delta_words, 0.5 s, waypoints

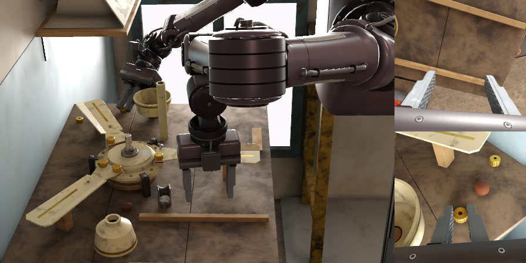R -228 843 1595, -45 57 -68, -84 0 55, 18. L 0 718 1001, 0 100 1, 99 0 12, 67. Base. Camera 861, -2 50 86, 100 3 0

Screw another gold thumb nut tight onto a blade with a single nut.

R right 26 up 39 away 33 tipaway 3 cw 1 tipleft 2 close 8 L right 0 B500500500
